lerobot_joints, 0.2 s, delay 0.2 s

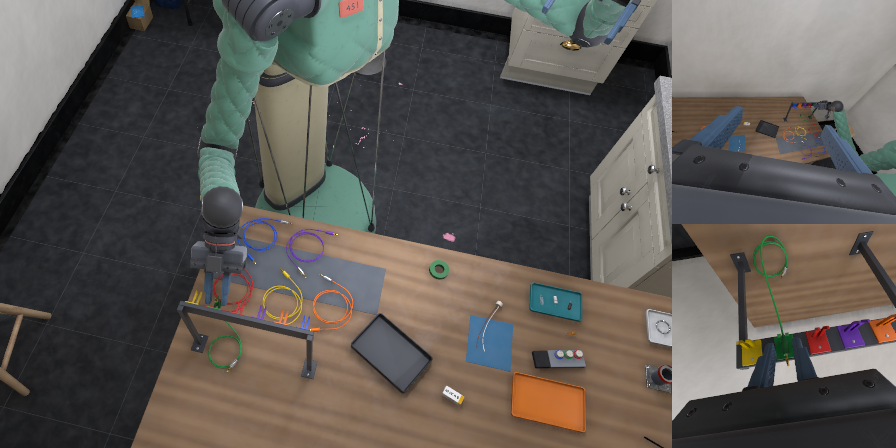R joints -15 10 44 138 8 -88 17, 416 -666 238, 47 -54 -70, 75 66 0, 24. L joints 63 33 -23 125 -85 78 5, 618 56 735, 19 -89 -41, -97 -23 4, 110. Torso joints 847. Camera 892 -811 1358, -34 37 -87, 67 74 4
{"right_j1.pos": -14.6, "right_j2.pos": 10.5, "right_j3.pos": 44.5, "right_j4.pos": 137.7, "right_j5.pos": 8.1, "right_j6.pos": -88.4, "right_j7.pos": 16.6, "right_grip.pos": 22, "left_j1.pos": 62.6, "left_j2.pos": 32.6, "left_j3.pos": -22.9, "left_j4.pos": 125.0, "left_j5.pos": -85.4, "left_j6.pos": 78.4, "left_j7.pos": 5.3, "left_grip.pos": 100, "t1.pos": 846.7}

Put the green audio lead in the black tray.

{"right_j1.pos": -14.6, "right_j2.pos": 10.5, "right_j3.pos": 44.4, "right_j4.pos": 137.6, "right_j5.pos": 8.1, "right_j6.pos": -88.4, "right_j7.pos": 16.6, "right_grip.pos": 0, "left_j1.pos": 62.6, "left_j2.pos": 32.6, "left_j3.pos": -22.9, "left_j4.pos": 125.0, "left_j5.pos": -85.4, "left_j6.pos": 78.4, "left_j7.pos": 5.3, "left_grip.pos": 100, "t1.pos": 846.7}
